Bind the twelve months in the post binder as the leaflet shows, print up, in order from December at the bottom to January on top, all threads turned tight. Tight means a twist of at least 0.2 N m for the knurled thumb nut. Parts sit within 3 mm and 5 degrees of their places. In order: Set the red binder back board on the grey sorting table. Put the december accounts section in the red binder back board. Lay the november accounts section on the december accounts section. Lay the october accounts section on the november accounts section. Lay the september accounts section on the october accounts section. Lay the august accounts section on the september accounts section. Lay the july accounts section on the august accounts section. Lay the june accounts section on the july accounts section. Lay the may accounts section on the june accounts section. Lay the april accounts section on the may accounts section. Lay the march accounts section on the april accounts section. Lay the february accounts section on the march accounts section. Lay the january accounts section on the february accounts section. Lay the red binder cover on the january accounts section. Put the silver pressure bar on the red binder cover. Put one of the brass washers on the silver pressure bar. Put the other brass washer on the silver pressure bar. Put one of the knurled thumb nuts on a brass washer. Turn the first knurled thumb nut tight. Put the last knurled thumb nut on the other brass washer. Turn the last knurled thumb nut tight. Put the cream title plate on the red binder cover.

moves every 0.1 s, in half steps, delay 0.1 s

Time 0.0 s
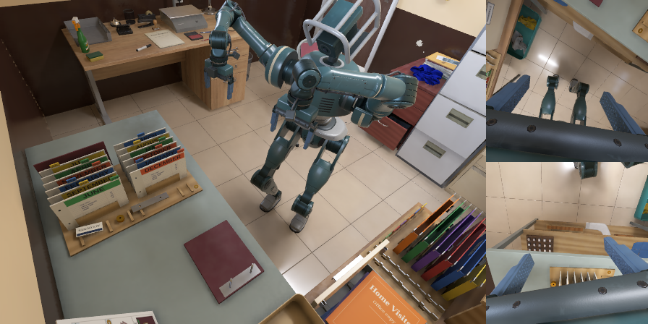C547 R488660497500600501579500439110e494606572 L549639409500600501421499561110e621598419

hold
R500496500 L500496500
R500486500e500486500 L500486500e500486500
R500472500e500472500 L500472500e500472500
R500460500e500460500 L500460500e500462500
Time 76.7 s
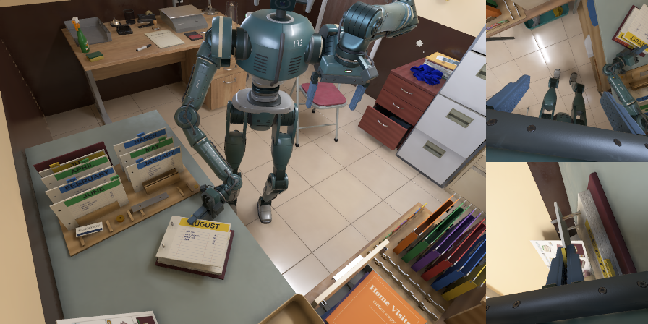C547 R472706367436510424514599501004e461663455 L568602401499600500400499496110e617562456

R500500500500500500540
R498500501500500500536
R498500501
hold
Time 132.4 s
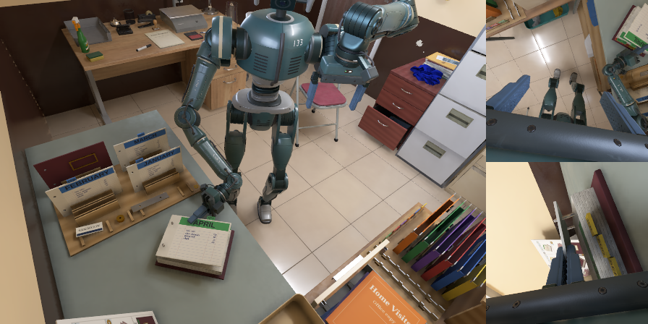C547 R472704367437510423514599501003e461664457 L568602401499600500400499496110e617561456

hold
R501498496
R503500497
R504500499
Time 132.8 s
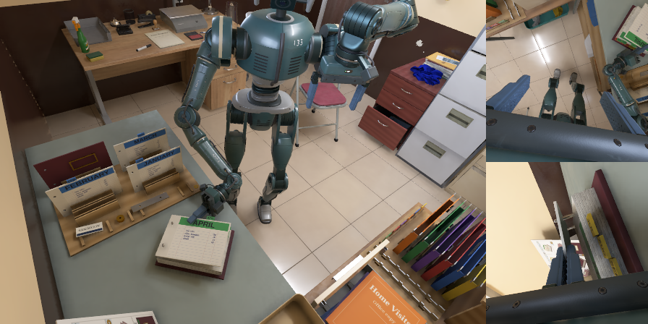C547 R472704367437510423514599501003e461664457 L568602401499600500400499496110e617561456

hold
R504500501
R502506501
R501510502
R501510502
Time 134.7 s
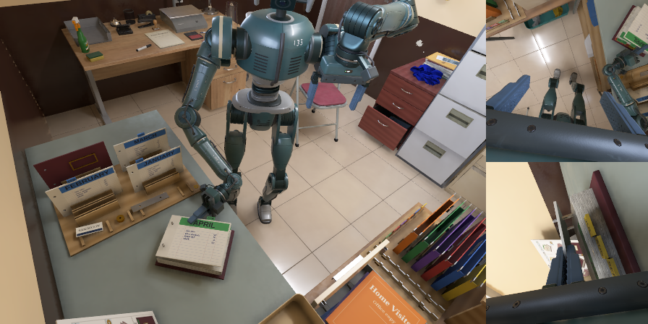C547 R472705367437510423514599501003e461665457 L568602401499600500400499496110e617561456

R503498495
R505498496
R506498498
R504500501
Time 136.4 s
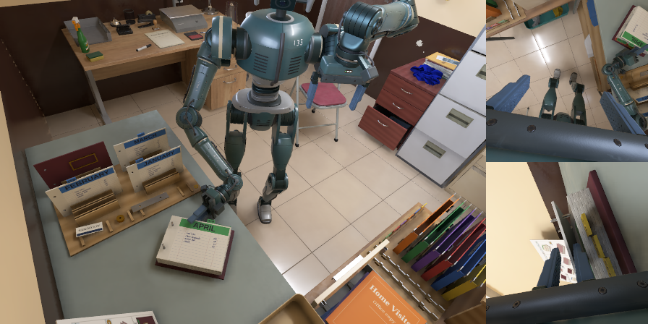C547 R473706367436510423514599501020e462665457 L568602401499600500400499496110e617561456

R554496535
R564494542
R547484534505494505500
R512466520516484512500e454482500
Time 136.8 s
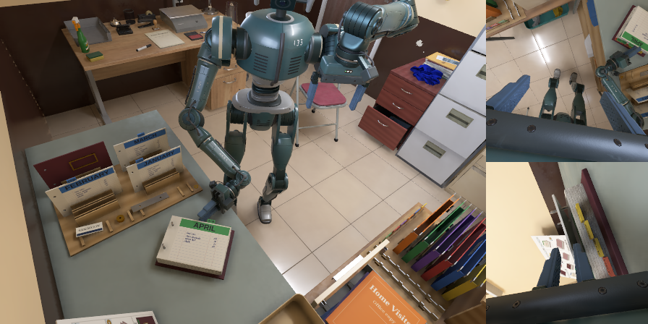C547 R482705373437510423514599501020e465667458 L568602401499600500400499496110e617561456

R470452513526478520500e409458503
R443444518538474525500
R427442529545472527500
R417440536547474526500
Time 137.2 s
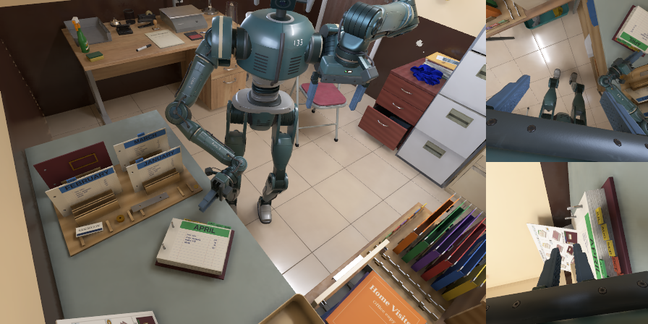C547 R479696378447517417500598520020e448660460 L568602401499600500400499496110e617561456

R408446543548478524500
R403450548552480523500
R402454557552480521500
R403458563551482519500
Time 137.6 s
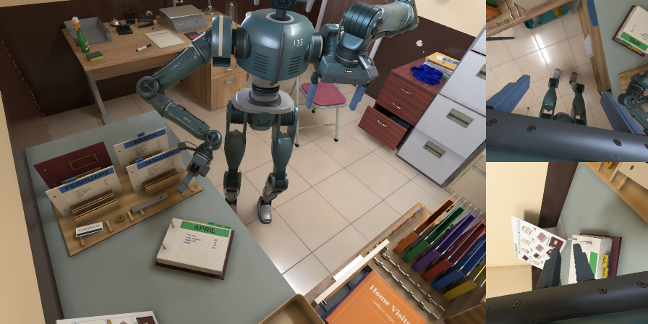C547 R460685387457539419477582552020e424641471 L568602401499600500400499496110e617561456

R403462567551482517500
R404466573550484515500
R405472581548486514500
R408476584545486512500
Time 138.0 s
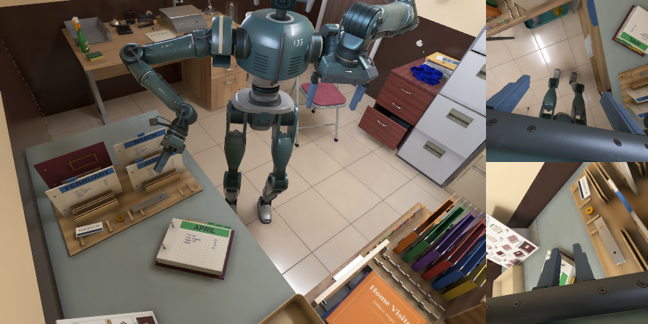C547 R440676402461562432459555573020e410621489 L568602401499600500400499496110e617561456

R409480590545486512500
R415486595544488510500
R424492599542488509500e505452590
R434500598538488508500
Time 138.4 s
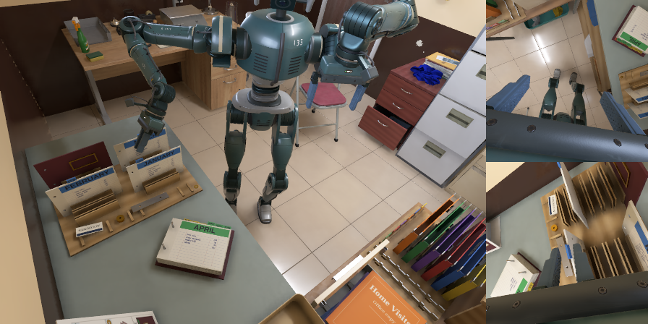C547 R421672421461578451448525582020e407606510 L568602401499600500400499496110e617561456

R447510590531490506500
R461520575526492505500
R477518550520496503500
R490510522
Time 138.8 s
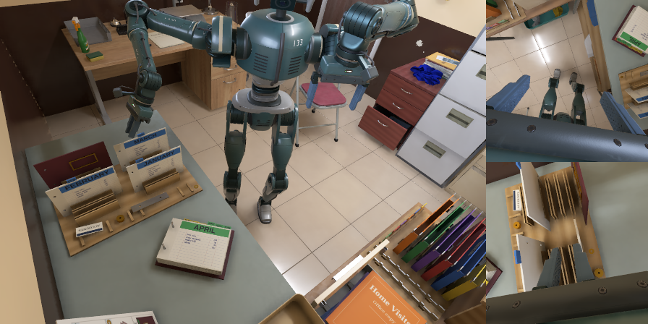C547 R410674440460585467441504580020e410598524 L568602401499600500400499496110e617561456

R497502505502500501500
R500500500
hold
R500512500
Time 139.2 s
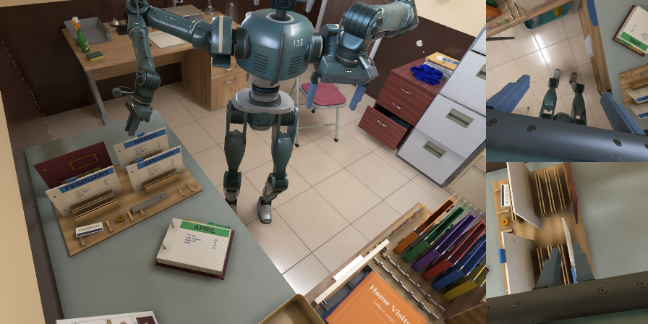C547 R408675443460586470440500580020e410597525 L568602401499600500400499496110e617561456

R501536504499500498500
R503550503
R502550501
R500542500
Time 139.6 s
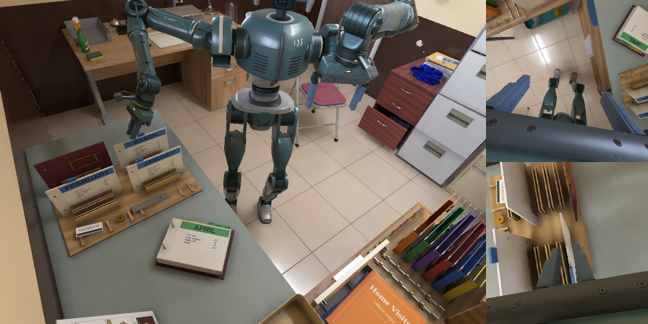C547 R409681443460587470440500580020e410598523 L568602401499600500400499496110e617561456

R501536502
R500524500500500500480
R500510500
hold
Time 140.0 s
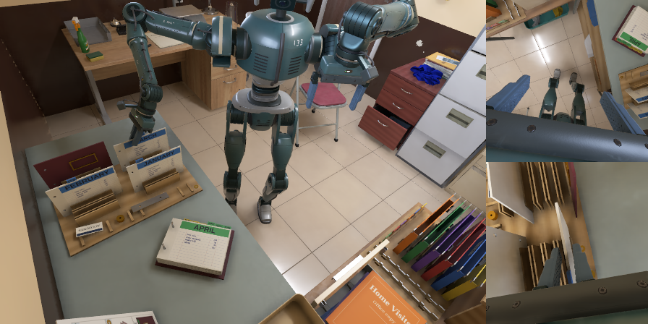C547 R409689443460587470440501580014e409600519 L568602401499600500400499496110e617561456

hold
hold
hold
R500492500
R500480500
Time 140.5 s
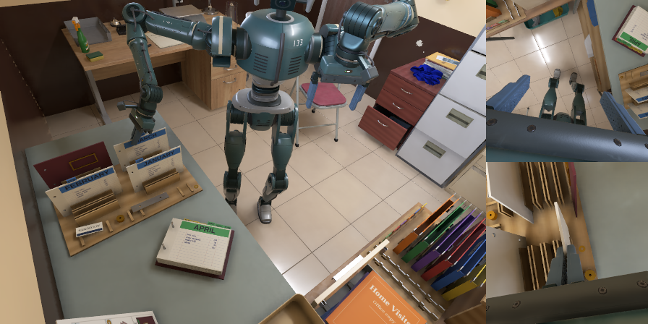C547 R409689443460587470440500580004e409600519 L568602401499600500400499496110e617561456

R500466500e504494520
R500456500
R502444499
R500432500
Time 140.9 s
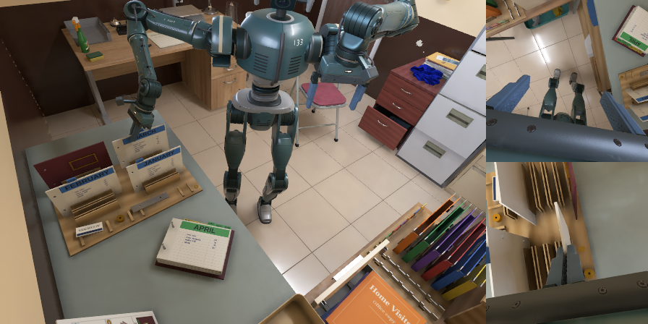C547 R409682443460587470440501580004e409599522 L568602401499600500400499496110e617561456

R500412500
R500390500e513486540
R500374500e512494536
R502366499499502498500e508498529
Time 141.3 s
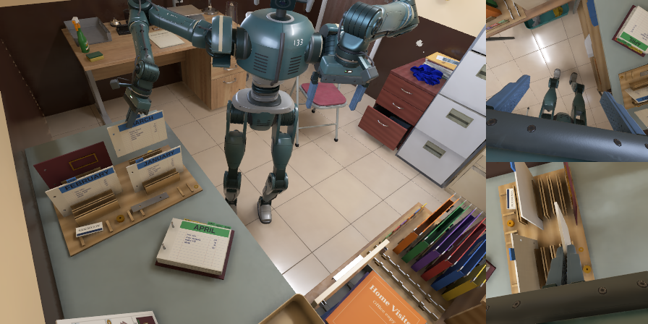C547 R409664443460587470440500580004e412595529 L568602401499600500400499496110e617561456

R510392478488506495500
R529442442468516488500
R547488408453524482500
R560514389451524483500
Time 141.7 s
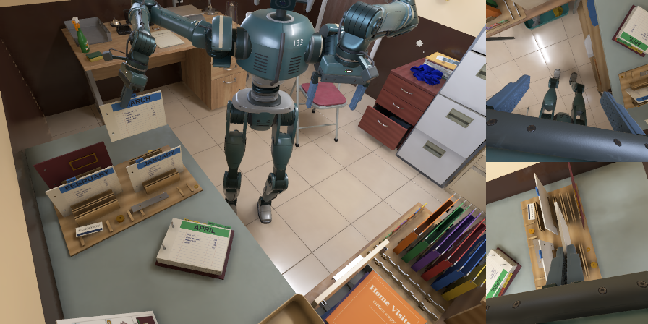C547 R412643438462585463445511583004e412596530 L568602402499600500400499496110e617561456

R571530384454522484500
R576538387456520485500
R578546393458520485500
R577550399459520487500
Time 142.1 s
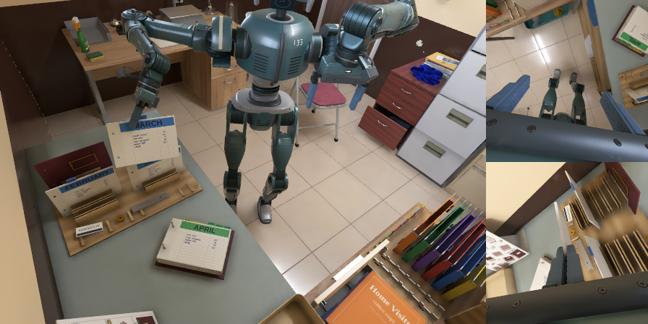C547 R425647415463573442463545581004e407605511 L568602401499600500400499496110e617561456

R578556403459522487500
R580562407459522487500
R578568416459520487500e547584393
R580572421457520487500
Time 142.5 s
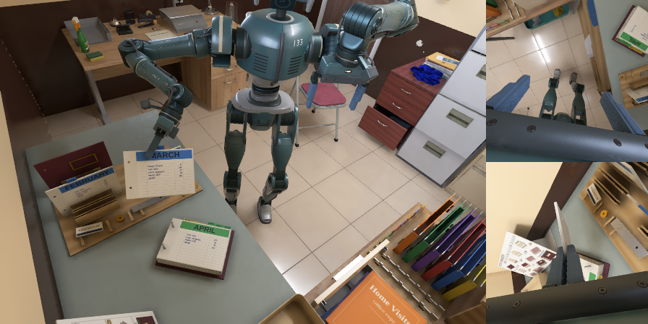C547 R442658394460557429481571568004e411622486 L568602401499600500400499496110e617561456

R579574426457522487500
R578582432457522487500
R575584441456522490500
R571588451456522490500
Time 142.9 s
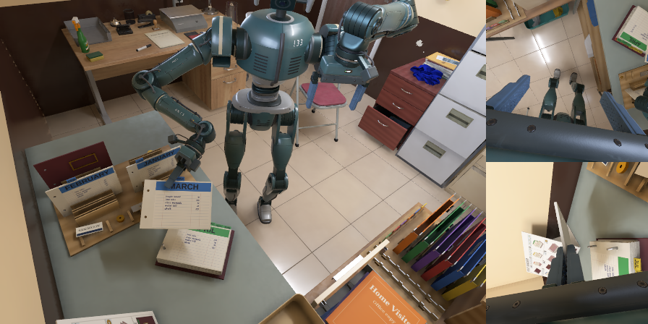C547 R458674377452538421499590544004e426641467 L568602401499600500400499496110e617561456

R560584462457520489500
R547574474462518492500
R531560485469514494500
R517546495476512494500
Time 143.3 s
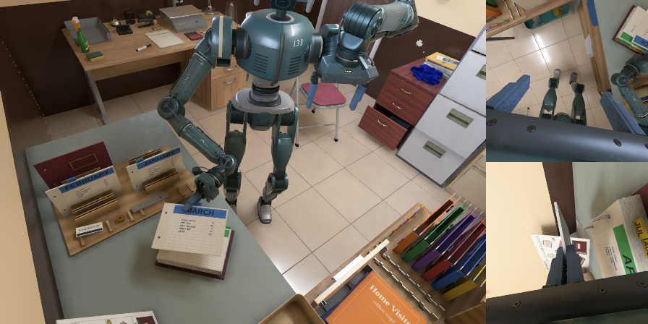C547 R470691368441518421511598514004e448659458 L568602401499600500400499496110e617561456

R506530500482508497500
R502514501
hold
hold
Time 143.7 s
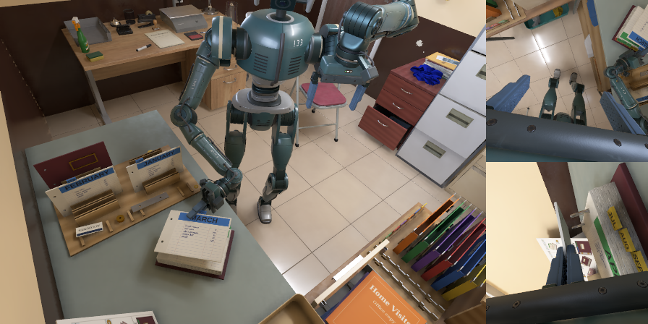C547 R472697367436509423514599501004e457664458 L568602401499600500400499496110e617561456

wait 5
R498500499
R498504499
R499506498498500499500
R501508498
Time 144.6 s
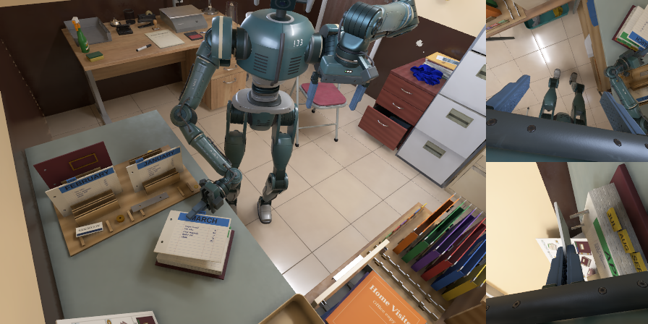C547 R472698367436509423514599501004e457664458 L568602401499600500400499496110e617561456

R501508498
R502508499
R502510499e505498495
R500510500
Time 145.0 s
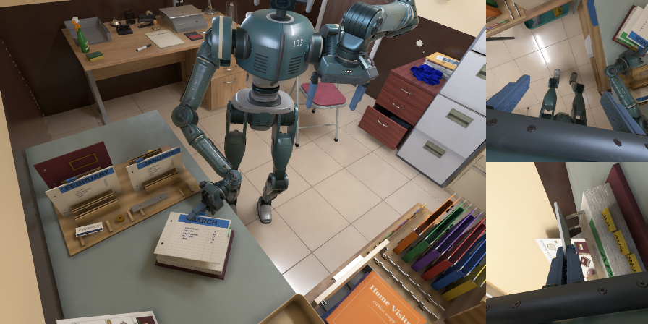C547 R472700367437509423514599500004e458664458 L568602401499600500400499496110e617561456

R500510500
R500512500
R500514500
R499510498
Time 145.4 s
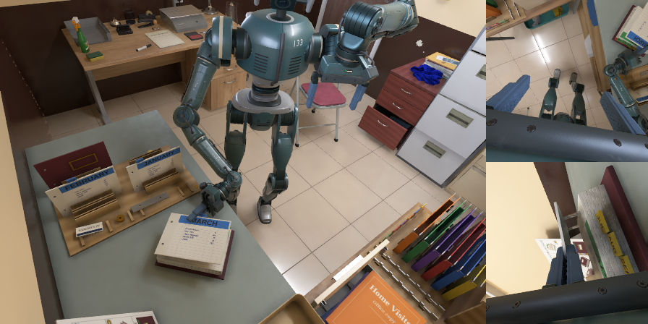C547 R472702367436509423514599500004e460665457 L568602401499600500400499496110e617562456

R500510500
R500510500500500500500
R500512500
R500512500
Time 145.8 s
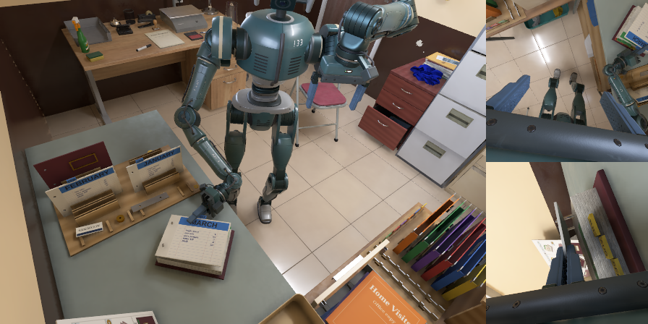C547 R472704367436509423514599500004e461665457 L568602401499600500400499496110e617562456

R500512500
hold
hold
hold
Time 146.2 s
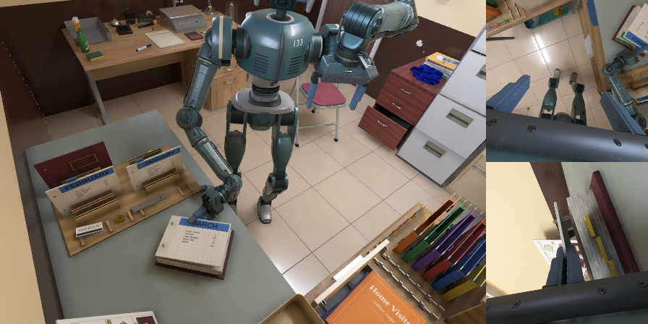C547 R472706367436509423514599500004e462666457 L568602401499600500400499496110e617562456

hold
hold
R500500500500500500510
R500500500500500500508
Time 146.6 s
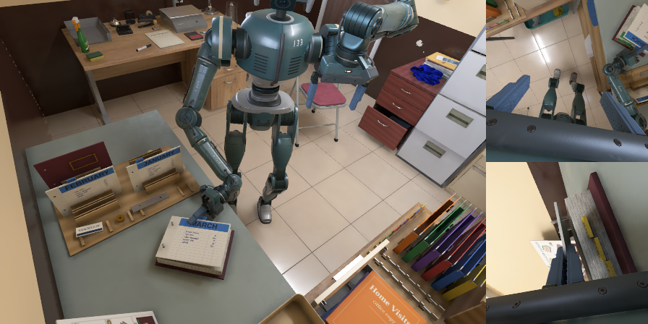C547 R472706367436510423514599501004e462666457 L568602401499600500400499496110e617562456

hold
hold
R502500501
R523498514
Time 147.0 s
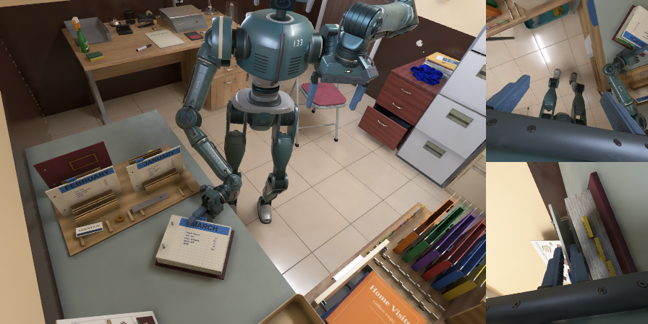C547 R472706367436510424514599501012e462666457 L568602401499600500400499496110e617562456

R546496531
R561494541
R559492539501500502500
R534482524514494504500
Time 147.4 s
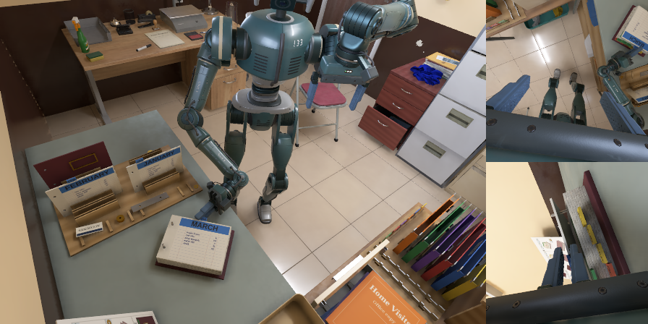C547 R480705372436510423514599501012e464668459 L568602401499600500400499496110e617562456

R499468504532490510508
R462458490543486513500e423454493
R442456487551482512500
R421456487554480514500
